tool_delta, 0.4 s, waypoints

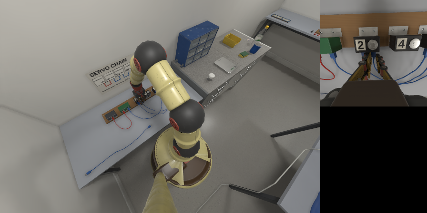R -168 861 513, 0 100 0, 79 0 61, 14. Base. Camera 1728, 0 88 47, 100 0 0

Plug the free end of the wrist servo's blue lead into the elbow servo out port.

R500500500500500500515 B500500500
